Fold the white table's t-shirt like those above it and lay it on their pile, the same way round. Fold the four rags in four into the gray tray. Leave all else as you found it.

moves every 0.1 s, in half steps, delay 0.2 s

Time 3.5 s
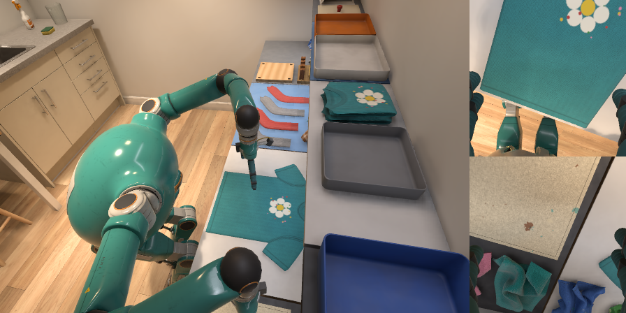C545 R494674295500600500485500599126t500425646i512574647m488574647e426636273 L500676407500600500516500401126t500575645i512426647m488426647e482629479

hold
L500502500
R500502500e498494500 Le500498500
Re496486500 Le500494502
Re496480500 Le500490502
Re494476500 L500502500e500486502
R500502500e494472498 Le498484502
Re494466498 L500502500e498482502
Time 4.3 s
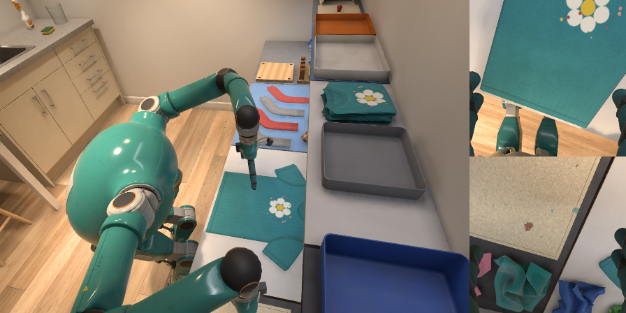C545 R494674295500600500485500599126t500425646i512574647m488574647e425633273 L500677407500600500516500401126t500575645i512426647m488426647e482627479

Re494462500 Le498480502
Re496464500 Le498480502
R500502500e496462500 Le498478500
Re496460500 Le496478500
Re498462500 Le496480500
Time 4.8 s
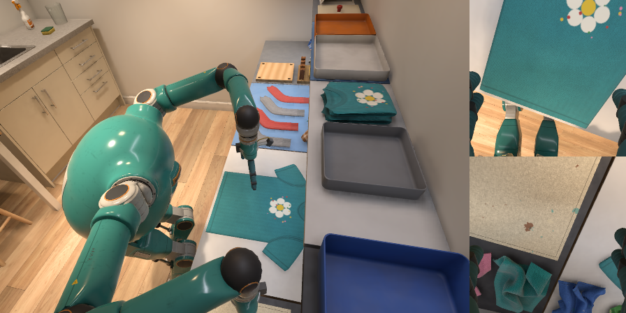C545 R494674295500600500485500599126t500425646i512574647m488574647e423624273 L500677407500600500516500401126t500575645i512426647m488426647e482622479

Re498462500 Le496478500
Re500462500 Le494476498
Re502460500 L500500500e494476498
R500498500e500466500 Le494480498
Re500476500 L500500500e496486498
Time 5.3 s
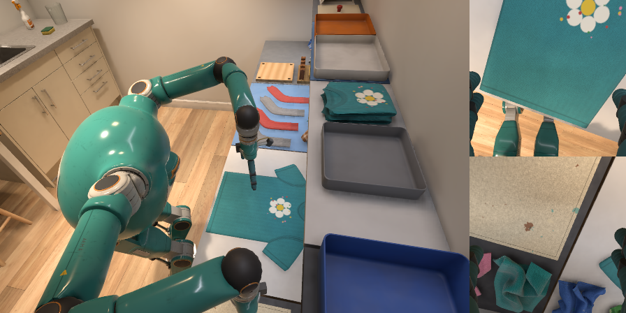C545 R494674294500600500485500599126t500425646i512574647m488574647e423614273 L500677407500600500516501401126t500575645i512426647m488426647e480616479

R500498500 L500500500e498496498
R500496500 Le498494500
hold
hold
R500498500
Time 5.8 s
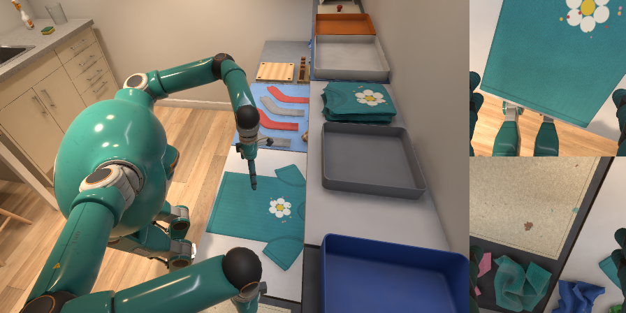C545 R494674295500600500485500599126t500425646i512574647m488574647e423608273 L500677407500600500516500401126t500575645i512426647m488426647e479613478

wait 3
R500500500
R500502500500498500500
R500504502500496500500
R500506502502494500500e500510498
R502508502502492500500e500514496
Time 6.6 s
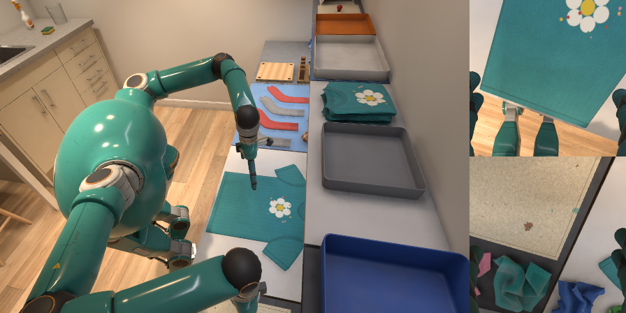C545 R494674295500600500484500599126t500425646i512574647m488574647e423608273 L500677407500600500516500401126t500575645i512426647m488426647e479613478

R502510502502492498500e498514496
R502512504502490498500e502510498
R502514504502490500500e504512498
R504514506502488498500e500518496
R504516508502486498500e502518496
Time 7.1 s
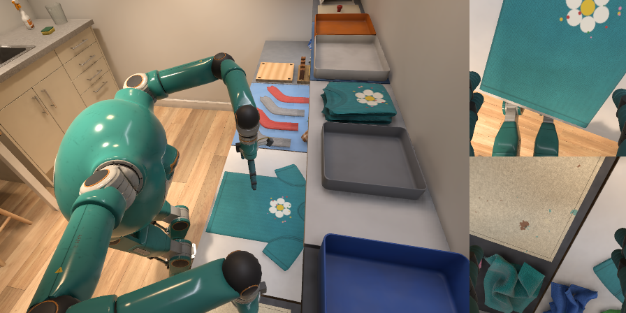C545 R494677296501600502476498597126t500425646i512574647m488574647e423611272 L500677407500600500516500401126t500575645i512426647m488426647e479613478

R504518508502484498500e502520496
R505518510502484498500e508518498
R505522512502482498500e508518498
R507522514504480498500e510520499
R507522516504478498500e512524499
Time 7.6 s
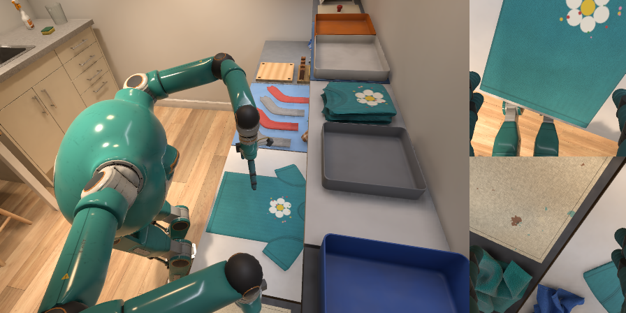C545 R496683298502600505461496592126t500425646i512574647m488574647e425616271 L500677407500600500516500401126t500575645i512426647m488426647e479613478

R509524519504478498500e512524499
R509524521502476496500e512524499
R511524525502474496500e512524499
R512524527504474496500e518524501
R512524529504472498500e524522503
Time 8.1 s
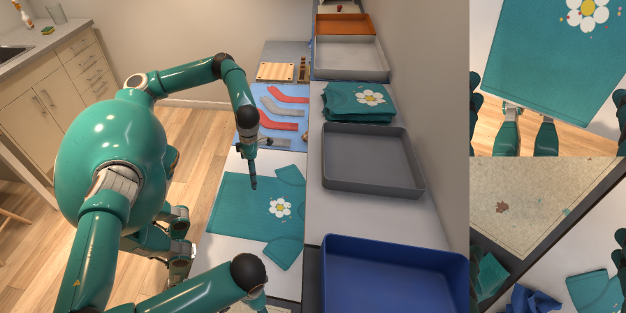C545 R498689303502600508444495582126t500425646i512574647m488574647e428621271 L500676407500600500516500401126t500575645i512426647m488426647e479612478

R514522531502470496500e524524503
R514522533502470496500e524524503
R516522535502468496500e526522503
R516520535502468496500e530518506
R516518537502468496500e530516506
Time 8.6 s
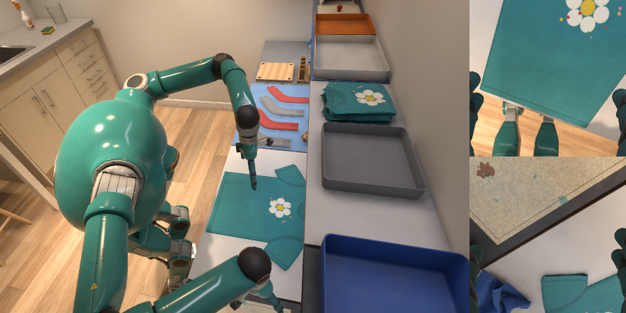C545 R502696313502599512421495561126t500425646i512574647m488574647e435628272 L500676407500600500516500401126t500575645i512426647m488426647e479613478

R518516539500466494500e530518508 Le500504500
R518514539500466494500e529516510
R518512541500466494500e533508512 Le500500498
R516514539498464494500e535506514
R518506539498464494500e535500514
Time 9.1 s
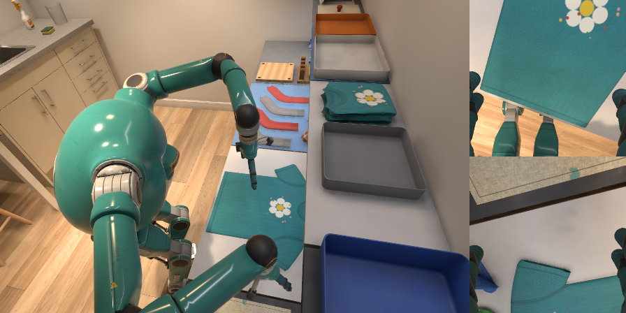C545 R506701324503599513406498533126t500425646i512574647m488574647e444632275 L500677407500600500516500401126t500575645i512426647m488426647e480613478

R516508537498466494500e533500514
R514506535496466494500e531498514
R516500533496466494500e533494516
R514502533496466494500e531494516
R514500531494466494500e531488516
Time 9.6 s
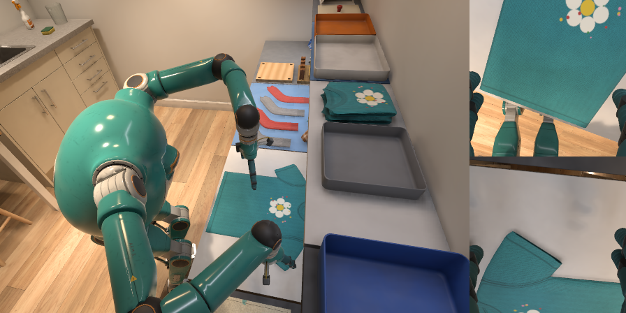C545 R511702333505599511400504503126t500425646i512574647m488574647e451632278 L500676407500600500516500401126t500575645i512426647m488426647e479613478

R514496527494468494500e529484516
R513498525494470494500e527488516
R513494523492470494500e523486513 Le498492500
R511492519492470494500e523484515
R511492517492472494500e519482513
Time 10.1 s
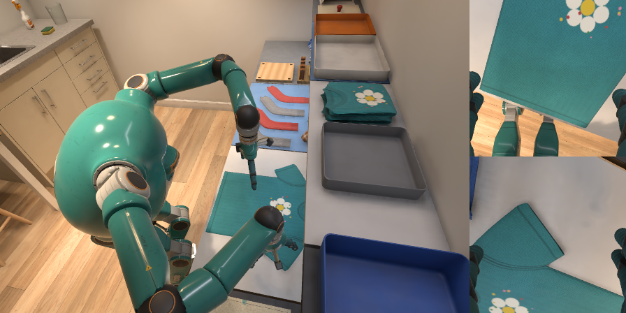C545 R514702341507599508404509472126t500425646i512574647m488574647e459630282 L500677407500600500516500401126t500575645i512426647m488426647e480614478

R509496515492474496500e519486513
R511490515492476496500e517480513
R507494510494478496500e515482513
R512490509494480494500e512480509
R508496506492480496500e512486509
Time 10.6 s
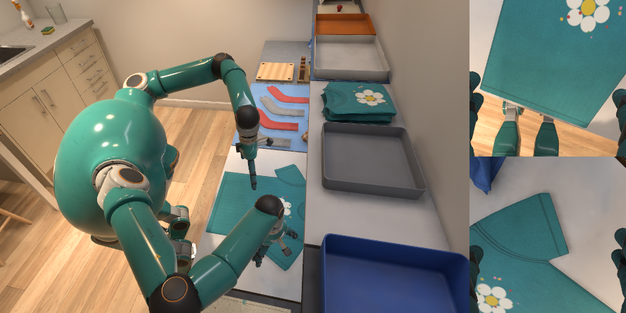C545 R518699345512599503416511447126t500425646i512574647m488574647e465624286 L500676407500600500516500401126t500575645i512426647m488426647e479612478

R508488506492482496500e510484509
R508488504494484498500e508482506
R504498502494486498500e508486506
R506494502494488498500
R506492502496490498500e506488504
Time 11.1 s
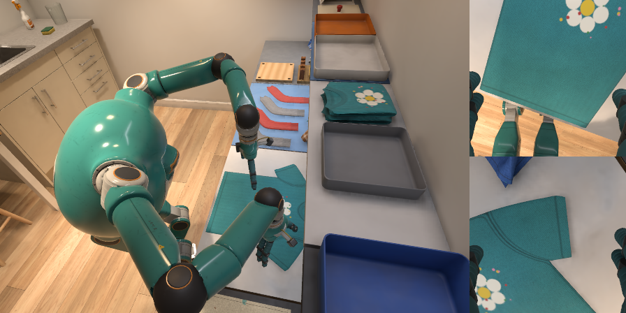C545 R519698346514599499425510434126t500425646i512574647m488574647e468621288 L500677407500600500516500401126t500575645i512426647m488426647e479613478

R504496502496492498500e504490504
R504496500498494498500
R502498500498496500500
R500500500498498500500
hold
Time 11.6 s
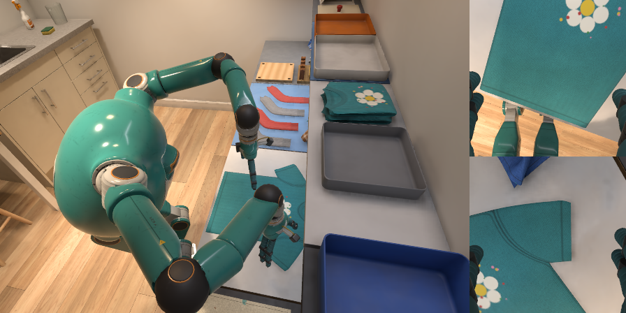C545 R521696347517599497431510428126t500425646i512574647m488574647e469618289 L500676407500600500516500401126t500575645i512426647m488426647e479612478

R500498500
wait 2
Rt500501500i500499500m500499500 Lt500499500i500501500m500501500
Rt500509500i500491500m500491500 L496502498t500491500i500509500m500509500
Rt500512500i500488500m500488500 L492502494500502500500t500488500i500512500m500512500
Rt500511500i500489500m500489500 L487504489500504500500t500489500i500511500m500511500
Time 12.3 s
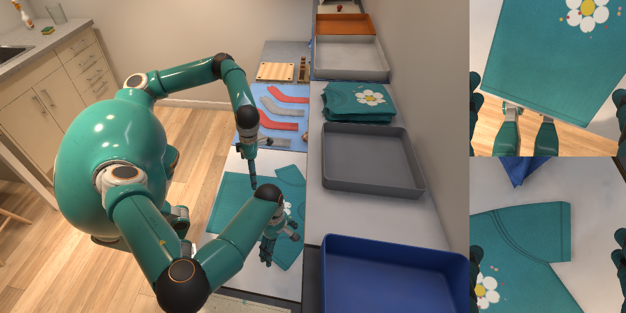C545 R521696347517598496431509428126t500426646i512573647m488573647e469618290 L500676407500600500516500401126t500574646i512427647m488427647e479613478

Rt500508499i500490499m500490499 L481506485500506500500t500492500i500511500m500511500
R500502500500500502500t500506500i500489500m500489500 L477510483500506500500t500493500i500511500m500511500
Rt500506500i500489500m500489500 L475510481500506500500t500494500i500511500m500511500
R502502498502500502500t500506500i500488500m500488500 L475512481500506500500t500494500i500511500m500511500
Rt500507500i500489500m500489500 L475512481500506500500t500494500i500511500m500511500
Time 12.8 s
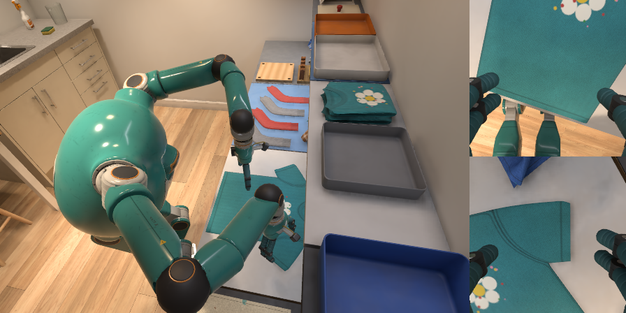C545 R521696347516599496431509428095t500441646i512554647m488554647e469618290 L495678403500600500512500401095t500558646i512446647m488446647e480613476

R500502498t500508500i500489500m500489500 L475512479500506500500t500493500i500511500m500511500
Rt500509500i500488500m500488500 L475512479500508500500t500492500i500511500m500511500
R500502498500500502500t500509500i500488500m500488500 L477512481500508500500t500491500i500512500m500512500
R500502498t500509500i500488500m500488500 L477514483500506500500t500491500i500512500m500512500
R500504500t500509500i500495500m500495500 L477514483500506500500t500491500i500505500m500505500
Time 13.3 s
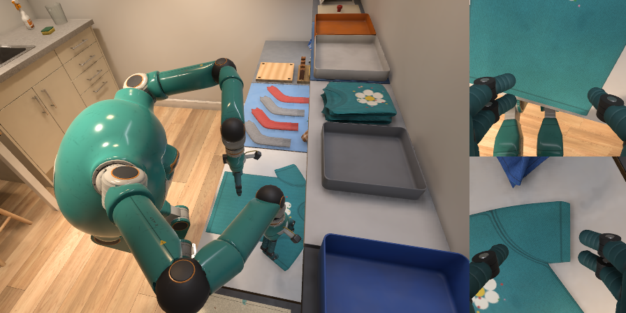C545 R521696346515599497431509428067t500453646i512537647m488537647e469618289 L488681398500600500506500400069t500548646i512462647m488462647e480614472

R500504500t500511500i500495500m500495500 L477514481500506500500t500490500i500506500m500506500
R502504498500500502500t500512500 L477516481500506500500t500489500
Rt500503499i500496499m500496499 L479516481500508500500t500499499i500502499m500502499
R500504500t500512497i500489497m500489497 L479516481498508500500t500492498i500508498m500508498
R500504498t500503499i500498499m500498499 L479514481498506500500t500495500i500501500m500501500
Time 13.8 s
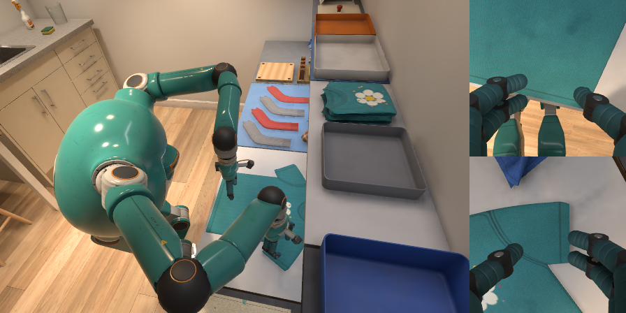C545 R521697346514599497431507428042t500468646i512528647m488528647e469619290 L482685393500600501500501400044t500534646i512472647m488472647e481616467

R500504498500500502500t500512498i500493499m500493499 L479516483500506500500t500495500
R500504498t500499501i500505501m500505501 L479516483500506500500t500497500i500501500m500501500
R500506498 L481516481500506500500t500499500i500499500m500499500
R500506498502500502500i500505501m500505501 L481516481500506500500t500499500i500499500m500499500
R500506500 L481518483500508500500
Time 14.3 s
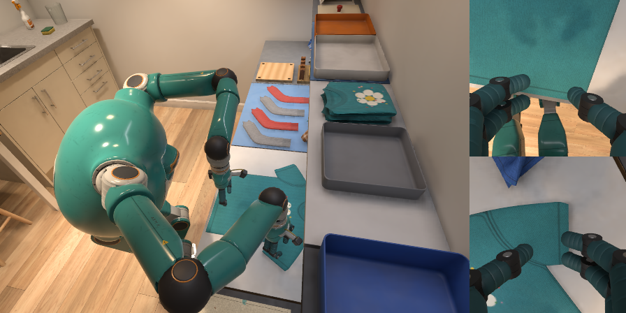C545 R521698346513599497431507428030t500476644i512523646m488523646e470619290 L476690388500600500493500400036t500528645i512475646m488475646e481619462

R502504500 L481518483500508500500
R502504498500500502500 L481518483500506500500
R500506498 L481518483500504500500
R500510498500500504500 L483520483500504500500
R502510500502500504500 L483522483500504500500
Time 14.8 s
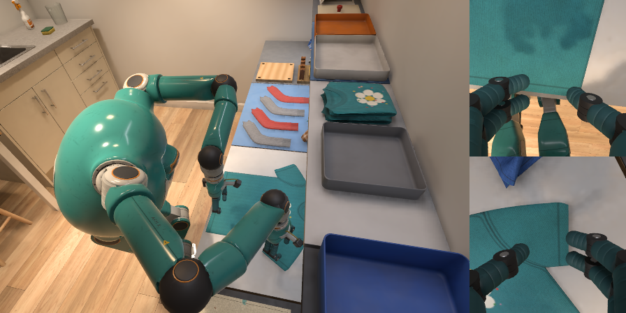C545 R521700345511599498431506428036t500473645i512526646m488526646e470620290 L471694383500600500487500401036t500528645i512474646m488474646e480622456

R502510500502500504500e504500502 L483522483500504500500
R500510498e504496504 L483522483500504500500
R500512498500500502500 L485522483500506500500
R502512498500500504500 L485522483
R500516498 L485526487500504502500
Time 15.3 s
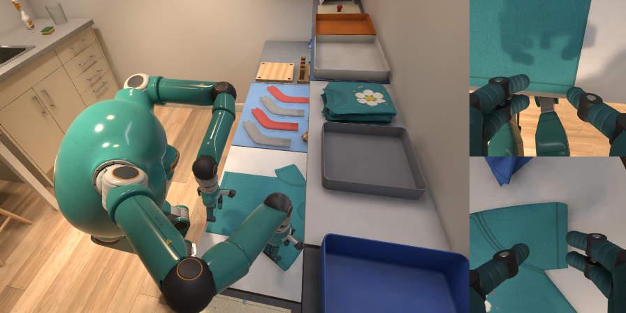C545 R522703345508600498431505428036t500473645i512526646m488526646e471620291 L466701378501600500483500402036t500528645i512474646m488474646e479626449

R502510498502500502500 L489520489498504500500
R500508498502500502500 L491514489
R500504500 L492510492500502500500
hold
hold
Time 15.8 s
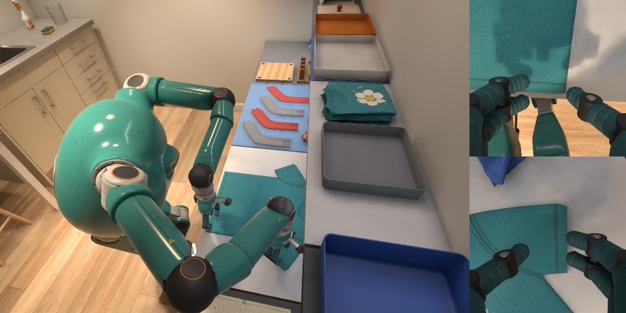C545 R522706344505600499431503428036t500473645i512526646m488526646e472622291 L463705375500600500480500402036t500528645i512474646m488474646e478629446

hold
R500500500
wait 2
R502502500500500502500 L500502502
R504504500 L500504502
R506508500500500502500 L500508502
R506510500500500502500 L502510504
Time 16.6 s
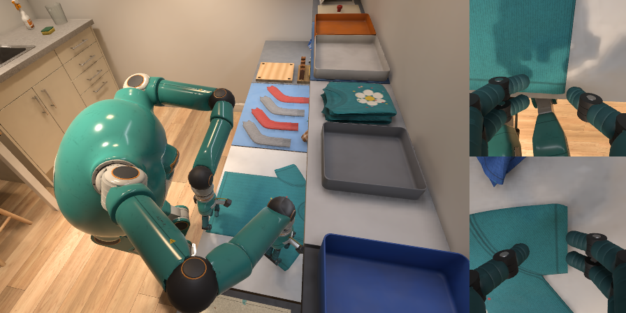C545 R522706345505600499431503428036t500473645i512526646m488526646e472622292 L463706375500600500480500402036t500528645i512474646m488474646e478629446

R506510500502500504500 L502510504
R506512500 L500512504
R506514502500500504500 L500514504
R504514500500498504500 L500514502
R504512500 L500512500
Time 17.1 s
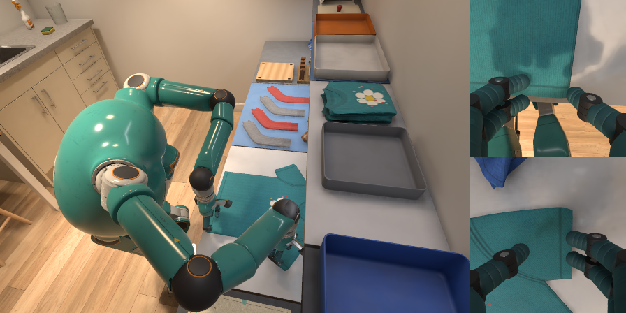C545 R523709345502600500431501428036t500473645i512526646m488526646e474623293 L463709376500600500480500402036t500528645i512474646m488474646e478631446

R502512500502500502500 L500512500
R502514500 L500514500
R502514500 L500514500
R500512500 L500512500
R500512498 L500510500
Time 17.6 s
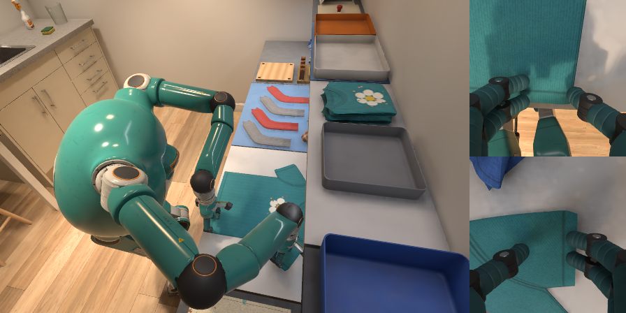C545 R524712345500600500431500428036t500473645i512526646m488526646e475626294 L463713376500600500480500402036t500528645i512474646m488474646e478633446

R500510498 L500508500
R500506500 L500506500
L500504500
hold
hold
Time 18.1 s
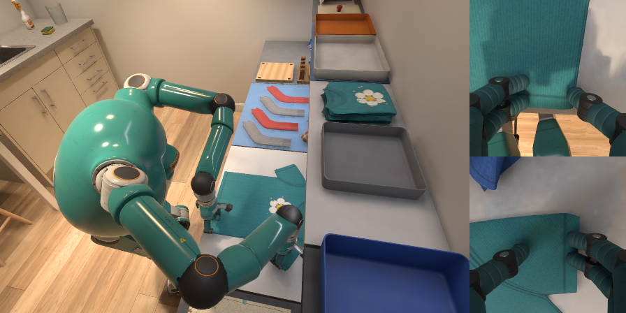C545 R524715345500600500431500428036t500473645i512526646m488526646e476627295 L463715376500600500480500402036t500528645i512474646m488474646e478634446

R500504500 L500504500
R500506500 L500506500i500499500m500499500
R500506500
hold
Ri500501501m500501501 Lm500499501
Li500499501
Rt500503501i500497501m500497501 Lt500496500i500503501m500503501
Rt500504500i500495500m500495500 Li500504500m500504500
Rt500505500 Lt500495500i500505500m500505500
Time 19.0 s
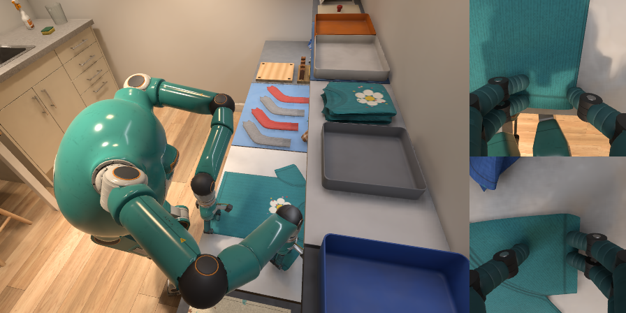C545 R524715345500600500431500428036t500473645i512526646m488526646e476627295 L463715376500600500480500402036t500527645i512474646m488474646e478634446

Rt500505500i500495500m500495500 Lt500495500i500505500m500505500
Rt500505500i500495500m500495500 Li500504500m500504500
Rt500505500 Lt500496500i500504500m500504500
Rt500505500i500496500m500496500 Lt500496500i500504500m500504500
Rt500505500i500496500m500496500 Lt500496500i500504500
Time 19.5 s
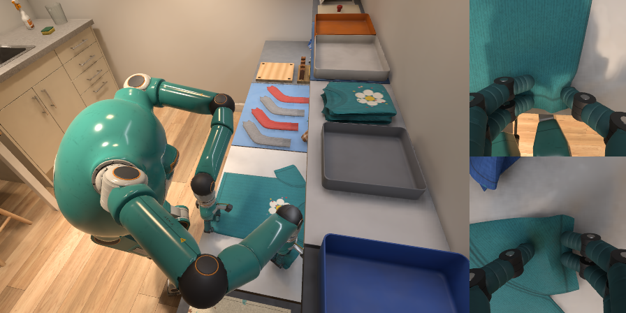C545 R524715345500600500431500428024t500479645i512520646m488520646e476627295 L463715376500600500480500402024t500521645i512479646m488479646e478634446

Rt500505500i500496500m500496500 Lt500496501i500504501m500503501
Rt500505500i500496500m500496500 Lt500496500m500503501
Rt500505500i500496500m500496500 Lt500495500i500504501m500504501
Rt500504500 Lt500494500i500505500m500504500
Rt500504501i500496501m500496501 Lt500495500i500505500m500505500
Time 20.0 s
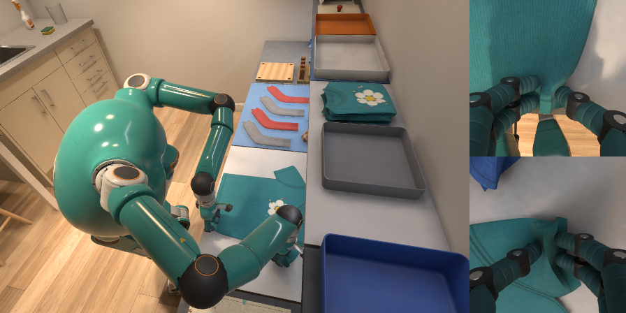C545 R524715345500600500431500428011t500486645i512514646m488514646e476627295 L463715376500600500480500402014t500515646i512485646m488484646e478634446

Rt500504501 Lt500495500i500505500m500505500
Rt500505500i500496500m500496500 Lt500495500i500505500
Rt500506500i500495500m500495500 Lt500495500i500505500m500504500
Rt500506500i500494500m500495500 Lt500494500i500505500m500505500
Rt500501499m500495500 Lt500496499i500505500
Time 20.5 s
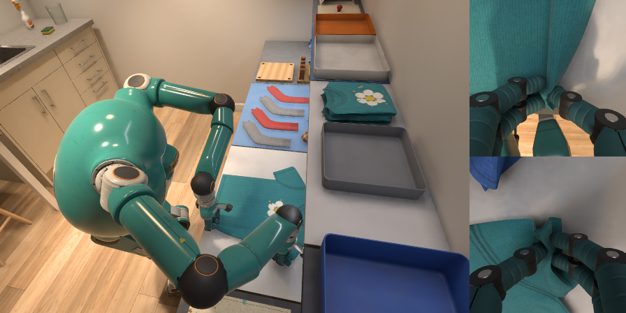C545 R524715345500600501431501428000t500492646i512509647m488509647e476627295 L463715376500600500480500402000t500508646i512491647m488490646e478634446

Ri500498499m500493499 Lt500499499i500501500m500506500
Rm500492499 Lt500496498i500503499m500502499
Rt500509496i500493497m500494497 Lt500485493i500511495m500510495
Rt500521490i500484493m500487493 Lt500474485i500519490m500518490
Rt500530482i500477488m500479488 Lt500468479i500524486m500524487
Rt500532479i500475486m500477486 Li500524487
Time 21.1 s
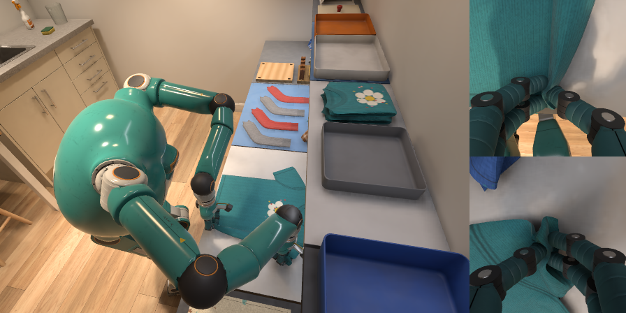C545 R524715345500600500431500428000t500491646i512508647m488505647e476627295 L463715376500600500480500402000t500507646i512493647m488492647e478634446

Rt500531480
Rm500477487 Lt500470480
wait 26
R500500500498500498500 L500502502
R498494504498498496500 L500500504
R498482508496496492500 L498494506
R497472512497494488500 L498488508
R497466514497492486500 L496484508
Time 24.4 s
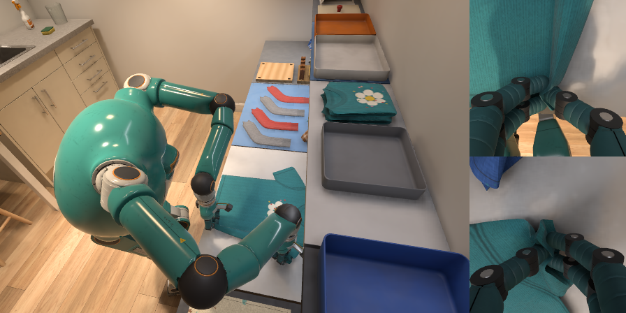C545 R524714345502600500431501427000t500493646i512507647m488505646e476627295 L463715376500600500480500402000t500505646i512493646m488493647e478634446

R497462516497492486500 L496482508
R497460516495492486500 L498480508
R497462516495490486500 L496480508
R497462520495488488500 L496480508
R497462520493488488500 L494480508
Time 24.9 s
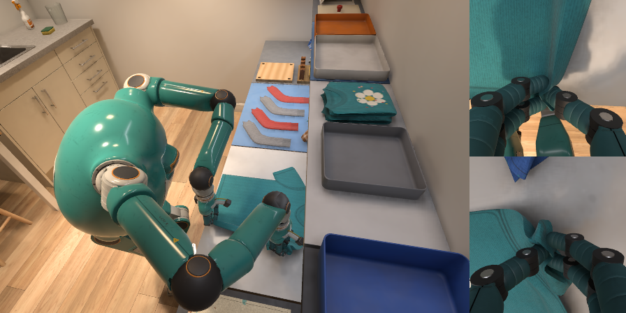C545 R524705349514599497437507423000t500494646i512507647m488505646e474623293 L462710378500600500480500402000t500505646i512493646m488493647e479631448

R499464520493490488500 L494480506
R499462520495490486500 L494478506
R497462520495488486500e500482502 L494478506
R497462516493488486500e502480504 L494476506
R497462516493488488500 L494476506e502478504
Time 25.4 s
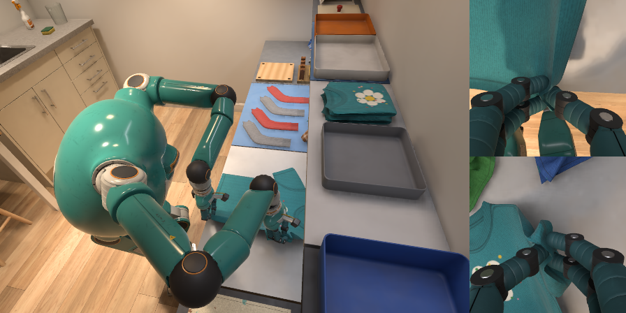C545 R523694355529596494448510415000t500494646i512507647m488505646e474618293 L461704380500600500480500402000t500505646i512493646m488493647e479627451

R497462514493488488500 L496474504
R497458510493490488500 L496472502
R496462506493490490500 L494472500498500502500
R498460508493490490500 L496468498496500502500
R498460508493492490500 L496468498496500502500
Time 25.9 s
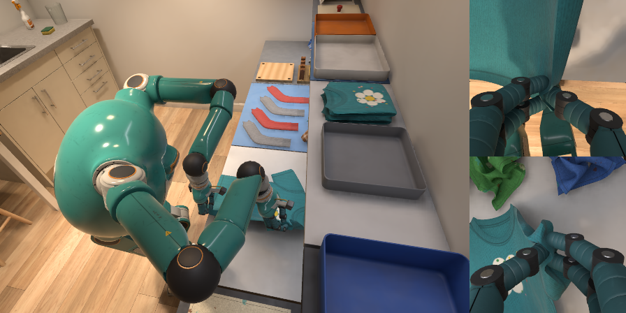C545 R523683358541591491458510410000t500494646i512507647m488505646e473614294 L459697381500600500480500402000t500505646i512493646m488493647e479622452

R498460508493492490500 L494466496496500502500
R498458506492490492500 L494466494496500500500
R498458504492490492500 L495462490496500500500
R496458504493492490500 L495462490496500502500
R496458504493492490500 L496462492496500502500
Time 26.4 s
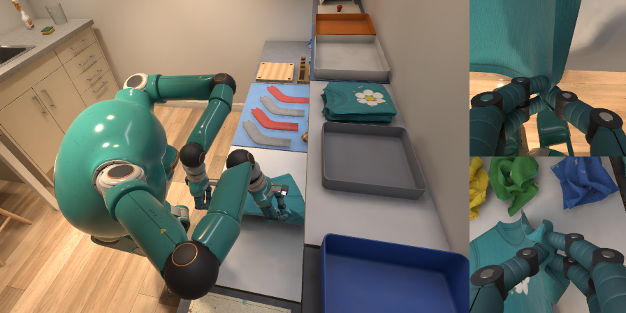C545 R522673360549586489466507406000t500494646i512507647m488505646e473612294 L458689380499600496480496402000t500505646i512493646m488493647e479619453

R498458504493492490500 L496462492496500502500
R498460502492492492500 L495462490
R498458500492492492500 L497462490496500500500
R498458500494494494500 L495462490496500500500
R498458498496498496500e492480500 L497462490496500502500
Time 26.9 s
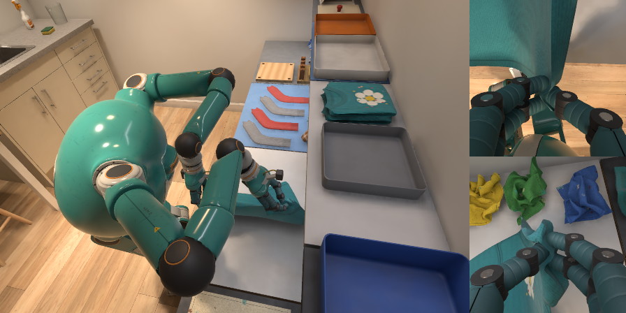C545 R522661361558581488474503403000t500494646i512507647m488505646e472608294 L457678377498600492480492402000t500505646i512493646m488493647e479614453

R498460496498498496500 L497462490496500502500
R500460494 L497462490496500502500
R498460494498498498500 L497462488496500502500
R498458492498500496500 L495460488496500502500
R497458490498500496500 L495462488496500500500
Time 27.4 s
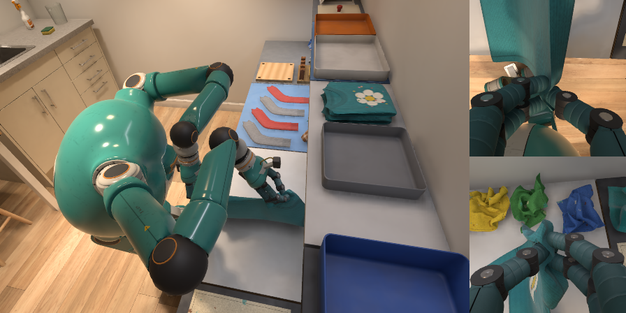C545 R521649360562577487478501402000t500494646i512507647m488505646e469603293 L456667374497599488480488403000t500505646i512493646m488493647e478608453

R497460488498498496500 L497462488496500500500
R497462488 L497464488496500502500
R499468490498500498500 L497468488496500502500
R500476492498500498500 L496476492
R500484494 L498484494498500500500
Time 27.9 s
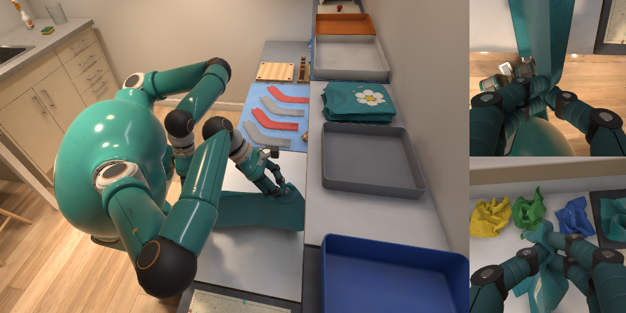C545 R520639357564575487479501402000t500494646i512507647m488505646e465601292 L455657371497599485480484403000t500505646i512493646m488493647e476604452

hold
R500498500
L500500500
hold
hold
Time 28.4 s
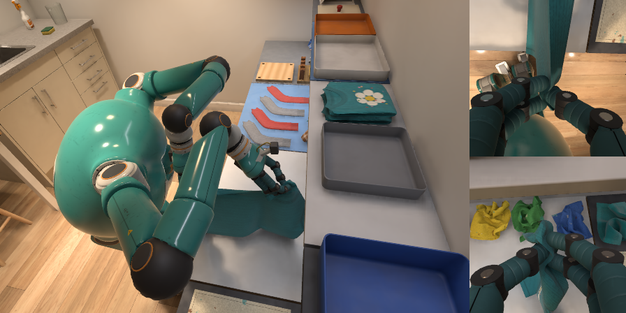C545 R520635356565575486479500402000t500494646i512507647m488505646e464601291 L455653369497598483480483404000t500505646i512493646m488493647e476603451

R500500500
hold
hold
hold
hold
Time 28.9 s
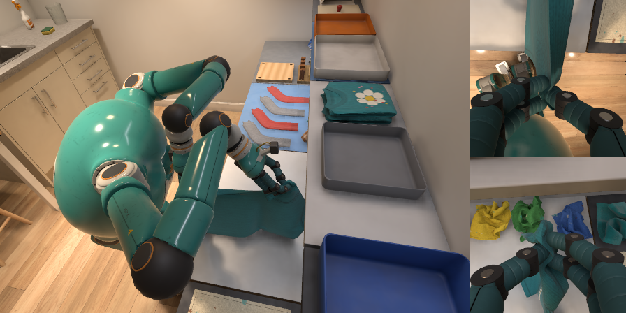C545 R520635356565575486479500402000t500494646i512507647m488505646e464601291 L455653369497598483480483404000t500505646i512493646m488493647e476603451

hold
hold
hold
hold
hold
